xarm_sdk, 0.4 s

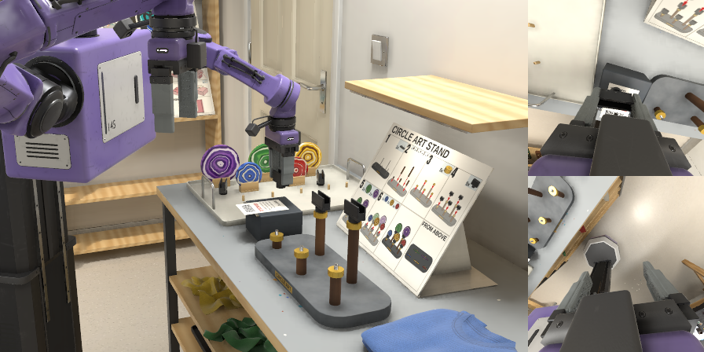R 335 -255 429, 0 0 -100, 0 -100 0, 94. L 370 373 143, 0 0 -100, 62 -79 0, 55. Base. Camera 707 -1243 665, -22 93 -30, 97 23 0
right.set_servo_cartesian([335.5, -255.0, 429.5, 180.0, 0.0, 0.0])
right.set_gripper_position(850)
left.set_servo_cartesian([369.6, 372.8, 142.9, -179.8, 0.0, 38.2])
left.set_gripper_position(501)
base.move(0.0, 0.0, 0.0)

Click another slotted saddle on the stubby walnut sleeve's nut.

right.set_servo_cartesian([335.6, -255.0, 429.4, 180.0, 0.0, 0.0])
left.set_servo_cartesian([391.3, 243.6, 144.3, -179.9, 0.0, 35.9])
left.set_gripper_position(410)
